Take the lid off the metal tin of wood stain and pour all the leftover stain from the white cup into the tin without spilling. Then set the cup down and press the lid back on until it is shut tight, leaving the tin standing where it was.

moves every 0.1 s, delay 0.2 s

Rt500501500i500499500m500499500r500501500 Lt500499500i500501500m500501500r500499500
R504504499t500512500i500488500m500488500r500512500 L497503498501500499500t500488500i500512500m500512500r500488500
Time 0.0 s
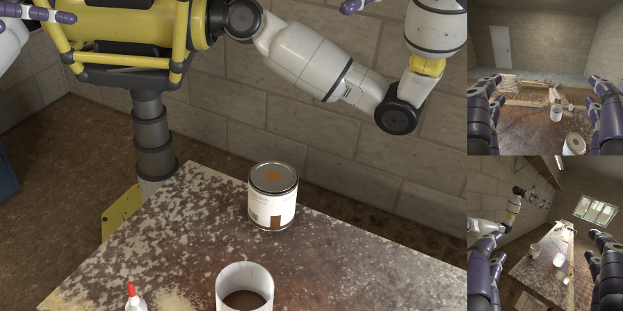C540 R411581454597510477482466408202t529383735i529616735m471616735r471384735e282680490 L579572423451507413413494549202t529617735i529383734m471383734r471617734e620682514

R510511497501500500500 L491507493504499499500i500512500m500512500
R520520494503500500500t500510500i500489500m500489500r500511500 L483513487507499497500t500489500i500511500m500511500r500489500
R529529492504501500500t500506499i500490499m500490499r500510499 L475520482511498496500t500494500i500511500m500511500r500489500
R536536490505501501500t500505500i500489500m500489500r500511500 L470526478514498495500t500495500i500511500m500511500r500489500
R539540490505501501500t500506500i500489500m500489500r500511500 L465530477516498493500t500495500i500511500m500511500r500489500
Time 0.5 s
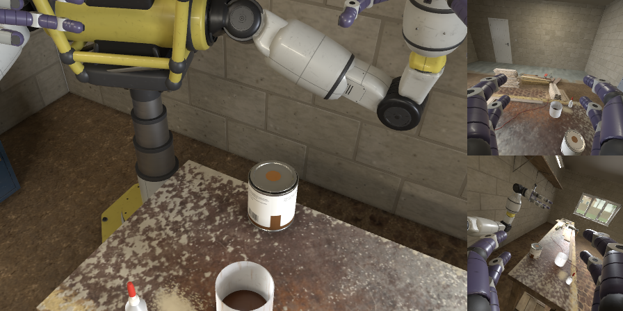C540 R417588452597511477482468407182t529396735i529603735m471603735r471397735e284682490 L574576419452515413412493547182t529604735i529396735m471396735r471604735e622680515

R535537491504501501500t500507500i500488500m500488500r500511500e521522501 L468529481515498493500t500493500i500511500m500511500r500489500
R527528494503501500500t500508500i500489500m500489500r500511500e518518501 L476522488512498495500t500492500i500511500m500511500r500489500
R522522495503501500500t500508500i500489500m500489500r500511500 L481519492510499497500t500492500i500511500m500511500r500489500
R520521495503501501500t500509500i500496500m500496500r500504500 L482517492509500497500t500492500i500511500m500511500r500489500e508463514
R519520495503501501500t500509500i500495500m500495500r500504500 L483516492508500497500t500492500i500512500m500512500r500489500e508455520
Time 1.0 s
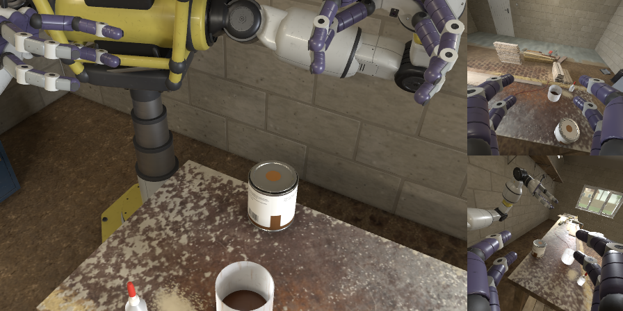C540 R435606447596514477481475405152t529407735i529585735m471585735r471414735e294693490 L558592409460543419409491540153t529593735i529414735m471414735r471586735e632656526

R517518495t500509500i500496500m500496500r500504500 L486514495508500497500t500491500i500512500m500512500r500488500e508447531
R516516496502500501500t500498500i500498500m500498500r500502500 L488512498507499498500t500491500i500512500m500512500r500488500e503447527
R516517496t500510501i500480500m500480500r500521500 L487513497507499498500t500490500i500505500m500505500r500495500
R516517495502501500500t500503500i500499500m500499500r500502500 L486515495507500498500t500490500i500505500m500505500r500495500
R517517496503501500500t500505500 L485513497507500497500t500490500i500503500m500503500r500497500
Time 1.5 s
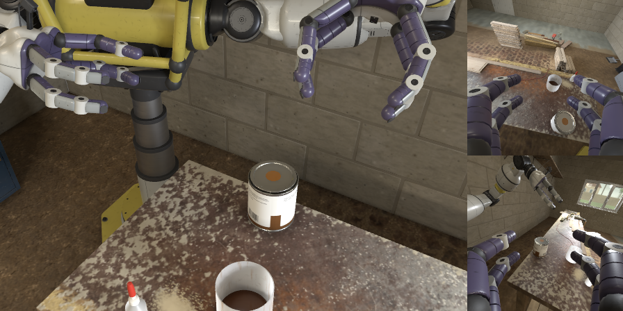C540 R445616445596516477481480404137t529416735i529579735m471579735r471421735e300698491 L550601406466559427407490535123t529580735i529431735m471431735r471569735e636626541

R522522495503501501500 L484516498510499497500t500491500
R527528493503501501500 L481521498513499496500t500497499i500508499m500508499r500492499
R530532492504501501500e521516504 L477523500514499495500t500485498i500526496m500526496r500474496
R535537490505501501500 L475527504517498493500t500494499i500508499m500508499r500492499
R541541490505501501500 L476531508520497493500t500500501i500493501m500493501r500507501
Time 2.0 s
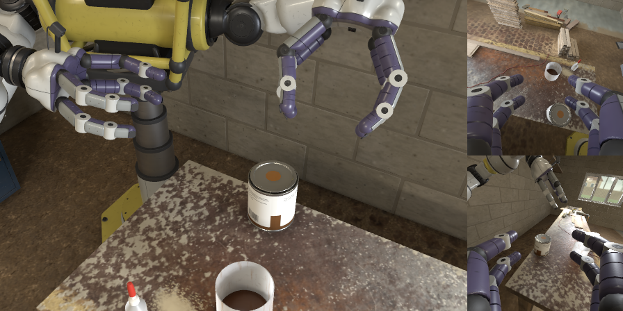C540 R457629441596518477480485403130t529422735i529577735m471577735r471423735e306703491 L542612405473575440405491531104t529567734i529438734m471438734r471562734e629594547

R542544489505501500500 L477532513521497493500t500506501
R541544489505502500500e528519508 L481531517520497492500e465462472
R543544490505502501500e530518508 L482529522521498492500e467471469
R541543490505502501500e529515507 L483528523521498493500e467475469
R537541491504501501500e526514508 L485524522519497494500
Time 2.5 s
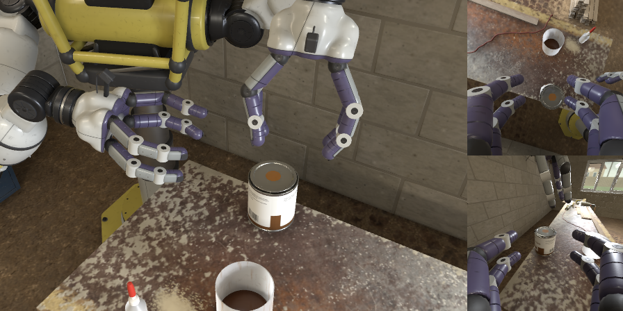C540 R479652435595522479479494402131t529422735i529578735m471578735r471423735e321712494 L530630413489595471403495522103t529564735i529436735m471436735r471564735e609564535

R531535493503501501500 L488520519516498494500
R523526496 L492515513511499496500
R514517497 L495512507507499498500
R505508498 L498506503
R501501500500501500500 L499502501
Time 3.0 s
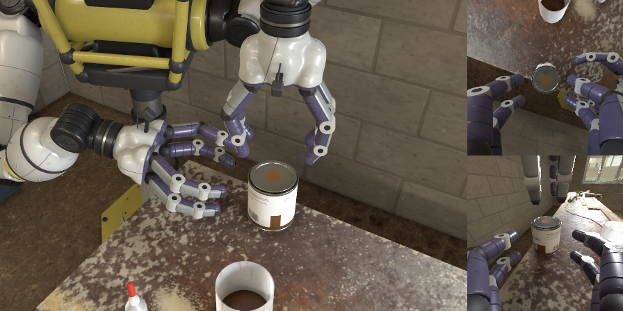C540 R496670431595524480479500402131t529422735i529578735m471578735r471423735e334718497 L524641424500600498402501518103t529564735i529436735m471436735r471565735e593553522

hold
L501500500
hold
hold
hold
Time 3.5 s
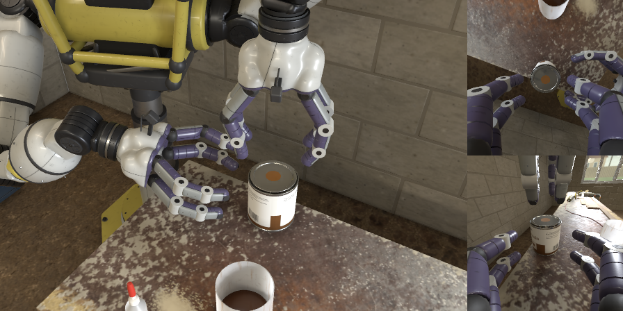C540 R497671431595524479478500402131t529422735i529578735m471578735r471423735e334719498 L524642425500600500401500517103t529564735i529436735m471436735r471565735e593552521

R506503498 L500506500
R515506496 L499513500
R525510494 L500522499
R530513493e524500500 L500526499
R534514493e528500501 L500527501
R533515492e527499502 L500525501
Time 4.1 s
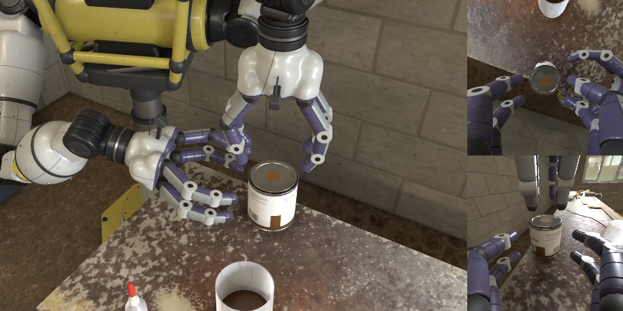C540 R503673430595524479478500402131t529422735i529578735m471578735r471423735e339718497 L524648425500600500402500517103t529564735i529436735m471436735r471565735e593554520

R526511494 L500518500
R520509496 L500514500
R514507496 L500510500
R511504498500501500500 L500508500
L500505500
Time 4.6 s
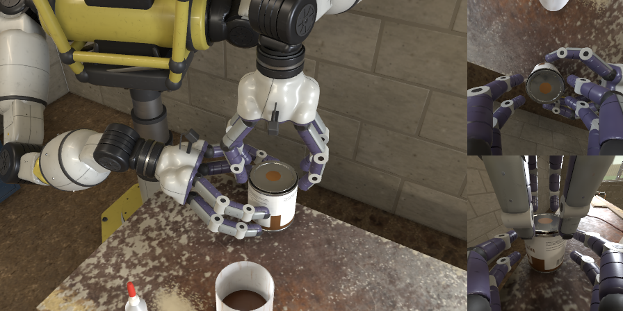C540 R519680426595524479479500402131t529422735i529578735m471578735r471423735e351717497 L524659425501600500402501517103t529564735i529436735m471436735r471565735e595556517

R501501499
hold
R500500500
hold
hold
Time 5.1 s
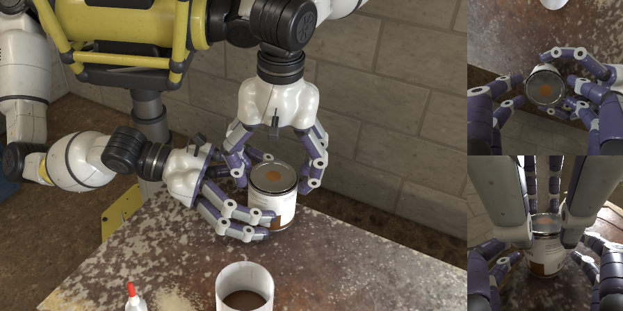C540 R522681425595524479478500402131t529422735i529578735m471578735r471423735e353717497 L524662425500600500402500517103t529564735i529436735m471436735r471565735e595557517

Rt500506500i500494500m500494500r500506500 L500501500t500494500i500506500m500506500r500494500
Rt500512500i500488500m500488500r500512500 L499502501t500488500i500512500m500512500r500488500
Lt500488500i500512500m500512500r500488500
Rt500508500i500488500m500488500r500512500 L500500500t500489500i500512500m500512500r500488500
Rt500510500i500488500m500488500r500512500 Lt500493499i500512498m500510498r500490498
Rt500511500i500488500m500488500r500512500 Lt500480495i500531493m500529493r500471493
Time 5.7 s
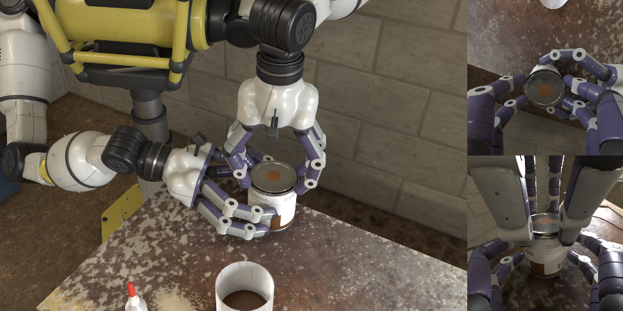C540 R522681425595524479478500402109t529433735i529567735m471567735r471433735e353717497 L524662425500600500402500517087t529555735i529443735m471444735r471556735e595557517

Rt500505500i500501500m500501500r500499500 Lt500468490i500548485m500546485r500454485
Rt500511498i500482497m500481497r500518497 Lt500467490i500549484m500547485r500452485
Rt500524495i500462492m500462492r500537492 Li500549485
Rt500535492i500446486m500446486r500552486 Lm500546486
Rt500534492i500448486
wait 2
R500503500 L500493500
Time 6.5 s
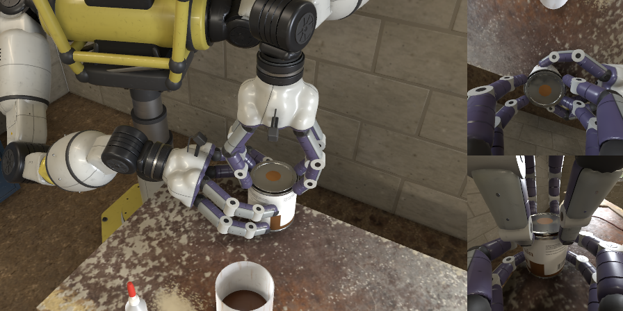C540 R522681425595524478478500402096t530439735i529561734m471562734r471439734e353716497 L524662425500600500401500517082t530553734i529445734m471447734r471554734e595557517

R499506500 L500487500
R499508500 L500482500
L500484500
R500505500 L500485499
R499504500 L500483499
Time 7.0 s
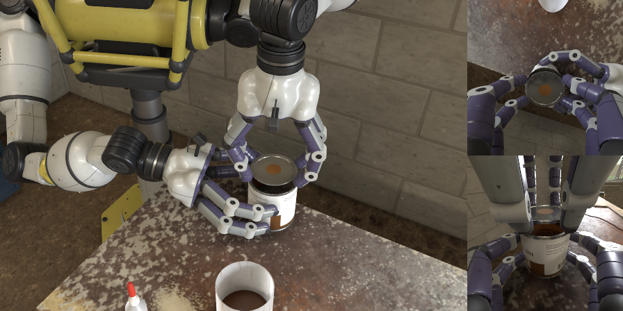C540 R522681425595524479478500402096t530439734i529561734m471562734r471439734e353717497 L524657425500600499401500517082t531552734i529445734m471447734r471553734e595556518

R499502500 L500483500
R500500500 L500485500
L500490500
L500493500
L500497500
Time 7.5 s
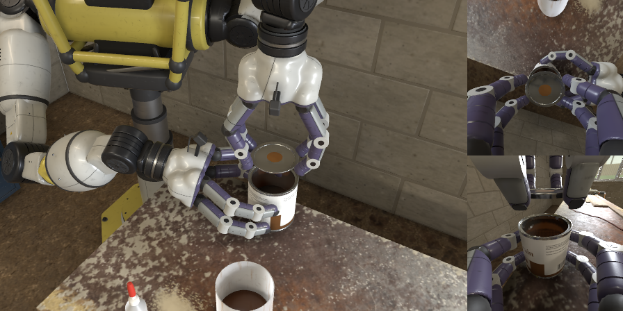C540 R522681425595525479478500402096t530439734i529561734m471562734r471439734e353716497 L524648425500600499402500517082t531552734i529445734m471447734r471553734e594554520

hold
hold
Rt500525495i500461492m500460492r500539492 L505496497499500499500t498472493i501545487m501543488r501458488
Rt500509499i500486499m500486499r500514499 L512491493497500499500t498477495i501537491m501534492r501466492
Rt500499500i500501500m500501500r500499500 L519485490494500498500t498482496i501530493m501528494r501473494
R498499500t500497500i500503500m500503500r500497500 L525482487491500497500t499485497i501526494m501524495r501477495
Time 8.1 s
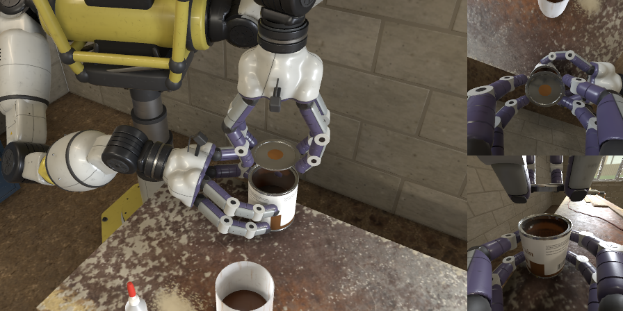C540 R522681425595525479478500402096t530439734i529561734m471562734r471439734e353716497 L525647424501600499402501517082t531552734i529445734m471447734r471553734e593554520

R492495501t500495500i500505500m500505500r500495500 L528479484490500496500t499487498i501523496m501521496r501479496
R485490503t500484500i500516500m500516500r500483500e491503501 L530478483490500495500t499488498i501521496m501518497r501481497
R476484505t500483500i500518500m500514500e485502499 L531477482489500495500t499489498i501519496m501517497r501483497
R469478507t500490500i500511500m500510500r500489500e479500497 L531477483489500495500t499489498i501518497m501515497r501483497
R462473504500501500500i500502500m500502500r500498500e474496495 L530478483489500495500t499490498i501517497m501514497r501484497
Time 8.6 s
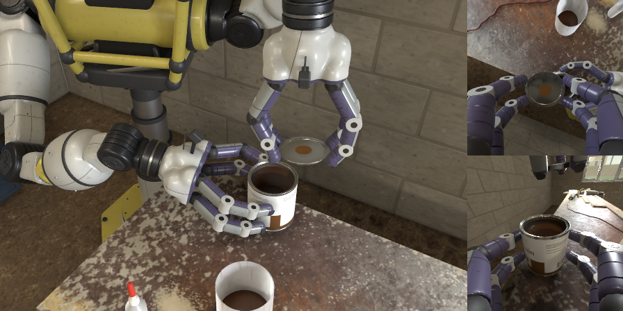C540 R518679426594524478478500403111t530431735i529568735m471569735r471432735e351717497 L538637416505599484402508517083t530554734i529445734m471447734r471554734e599555528

R456469497501504501500t500502500e473494494 L531478482489500495500i501516497m501514497r501485497
R464473478502511502500e486490492 L530478484489499495500t499491498i501516497m501514497r501485497
R477480457502518503500e503488491 L531479483489499495500i501516497m501513498r501485498
R486487445502522504500e518487491 L531478482488500495500i501515497m501513498r501485498
R490490441502525504500e523484490 L531478482488500495500i501515497m501513498r501486498
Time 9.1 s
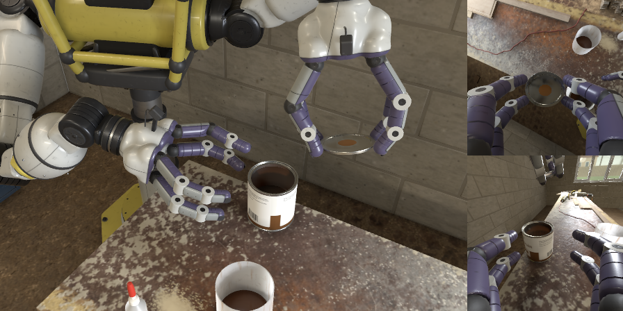C540 R498665423592525469468501405131t530422735i529578735m471578735r471422735e339715495 L555624406512593465403518514084t530554734i529445734m471447734r471555734e605558536

R493491442501526503500e511468481 L529479484489499495500i501515497m501512498r501485497
R493496443501525503500e502458476 L526482486491499495500i501515498m501512498r501486498
R495510452500520503500e495460478 L519486489492500496500i501515498m501512498r501486498
R499526466500514502500e490470484 L512491493494500498500t499491499i501515498m501512498r501486498
R500528480499508501500e492488493 L506496496i501515498m501512498r501486498
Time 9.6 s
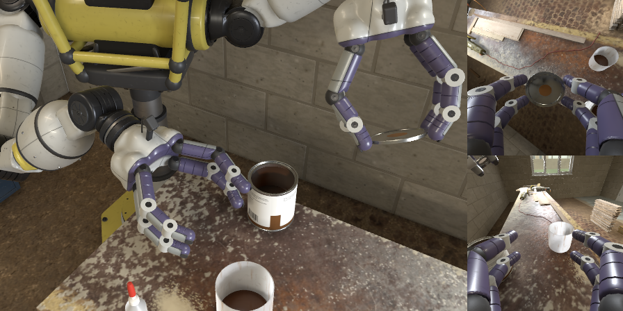C540 R491661391570533436432502426130t530422735i529578735m471578735r471422735e345701486 L571612396519584449404527510084t530555734i529445734m471447734r471555734e609561542

R501521492 Li502515498m502512499r502486498
R501511498 Li502515498m502512499r502486498
Li502515498m502512498r502486498
Li502515498m502513498r502486498
Li502515498m502513498r502486498
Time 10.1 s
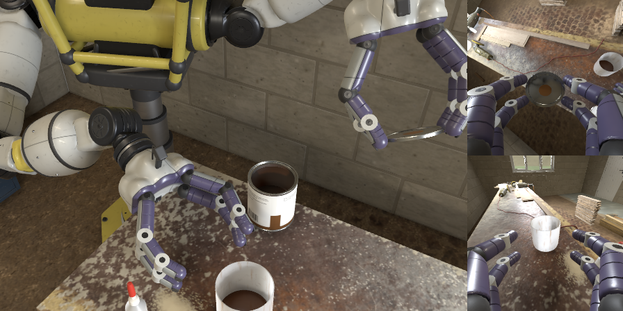C540 R491672381560534428423500436130t530422735i529578735m471578735r471422735e342695483 L575610394520581445405529509084t530555734i529445734m471446734r471555734e611563544

Li502515498m502513498r502486498
Li502515498m502513498r502486498
R501501499 Li502515498m502513498r502486498
R504503495 Li502515498m502513498r502486498
R509505490 Li502515498m502513498r502486498
R515508483e512489496 Li502515498m502513498r502486498
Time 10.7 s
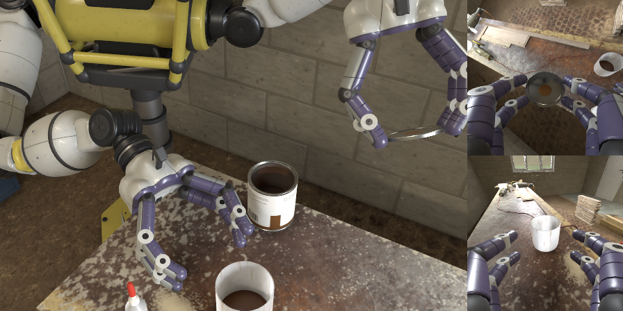C540 R491672380560534428423500436130t530422735i529578735m471578735r471422735e342695483 L575610394520581445405529508084t530555734i529445734m471446734r471555734e611563544

R519510478e511479492 Li502515498m502513498r502486498
R520511475e514479493 Li502515498m502513498r502486498
R519511476e514478493 Li502515498m502513498r502486498
R516509481e510477492 Li502515498m502513498r502486498
R511506485e507484495 Li502515498m502513498r502486498
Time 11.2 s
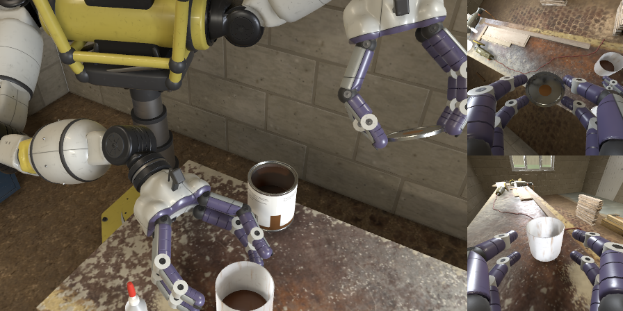C540 R500678369560535428423500436130t530422735i529578735m471578735r471422735e349687480 L575610394520581445405529508084t530555734i529445734m471446734r471555734e611562544

R508504490 Li502515498m502513498r502486498
R507503492 Li502515497m502513498r502486498
R504502496 Li502515497m502513498r502486498
Li502515498m502513498r502486498
Li502515498m502513498r502486498
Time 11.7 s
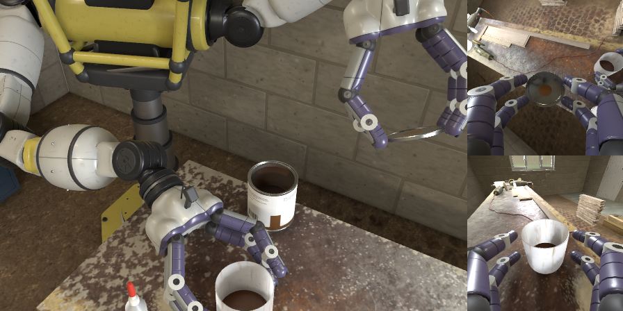C540 R505681362560534428423500436130t530422735i529578735m471578735r471422735e354680478 L575610394520581445405529508084t530555734i529445734m471446734r471555734e611563544

Li502515498m502513498r502486498
Li502515498m502513498r502486498
Li502515498m502513498r502486498
Rt500505500i500495500m500495500r500506500 Li502515497m502513498r502486498
Rt500511500i500489500m500489500r500512500 Li502515497m502513498r502486498
Ri500489500m500489500r500512500 Li502515497m502513498r502486498
Rt500508500i500489500m500488500r500512500 Li502515498m502513498r502486498
Rt500511500i500488500m500488500r500512500 Li502515498m502513498r502486498
Rt500511500i500488500m500488500r500512500 Li502515498m502513498r502486498
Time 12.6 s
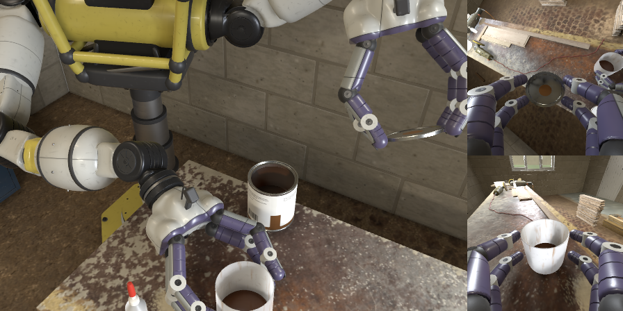C540 R506681363560534428423500436113t530431735i529569735m471569735r471432735e354680478 L575610394520581445405529508084t530555734i529445734m471446734r471555734e611563544

Rt500511500i500488500m500488500r500512500 Li502515498m502513498r502486498
Rt500501500i500498500m500498500r500501500 Li502515498m502513498r502486498
Rt500503499i500494499m500494499r500505499 Li502515498m502513498r502486498
Rt500507499i500489498m500489498r500510498 Li502515497m502513498r502486498
Rt500509499i500487498m500487498r500513498 Li502515497m502513498r502486498
Li502515497m502513498r502486498
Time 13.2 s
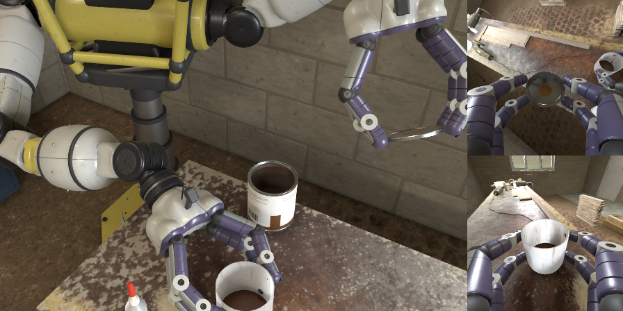C540 R506681363560534428423500436094t530440735i529559735m471558735r471442735e355680478 L575610394520581445405529508084t530555734i529445734m471446734r471555734e611563544

Rt500508499 Li502515498m502513498r502486498
Li502515498m502513498r502486498
Li502515498m502513498r502486498
Li502515498m502513498r502486498
Li502515498m502513498r502486498
Li502515497m502513498r502486498
Li502515497m502513498r502486498
Li502515497m502513498r502486498
Li502515498m502513498r502486498
R500499500 Li502515498m502513498r502486498
R500493500 Li502515498m502513498r502486498
R500484501e495481493 Li502515498m502513498r502486498
R500475503500498501500e489467489 Li502515498m502513498r502486498
R499469505500495502500e487464489 Li502515497m502513498r502486498
R498467511500488503500e480465490 Li502515497m502513498r502486498
R498466517499483504500 Li502515497m502513498r502486498
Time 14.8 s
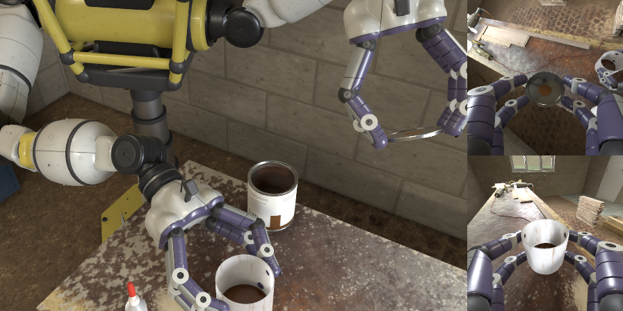C540 R506675363561534428424499436092t530441735i529559735m471558735r471443735e352673476 L575610394520581445405529508084t530555734i529445734m471446734r471555734e611563544

R496472519499480505500 Li502515498m502513498r502486498
R497480521499478505500 Li502515498m502513498r502486498
R497485520499477504500 Li502515498m502513498r502486498
R497484520498477505500 Li502515498m502513498r502486498
R498483523497479506500 Li502515498m502513498r502486498
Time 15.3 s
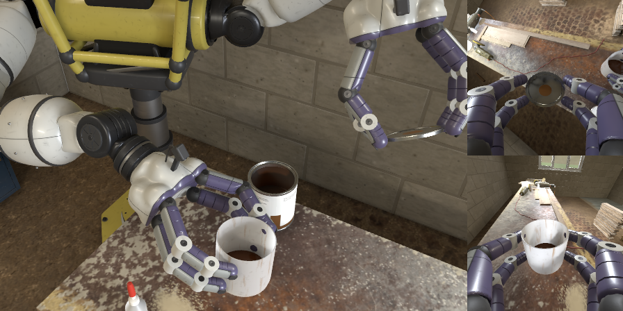C540 R505660373576538447445492417092t530441735i529559735m471558735r471443735e340656472 L575610394520581445405529508084t530555734i529445734m471446734r471555734e611563544

R500485529496480508500 Li502515497m502513498r502486498
R500488534493484512500 Li502515497m502513498r502486498
R500491537490489514500 Li502515497m502513498r502486498
R501493539487494515500 Li502515498m502513498r502486498
R500498536486498516500 Li502515498m502513498r502486498
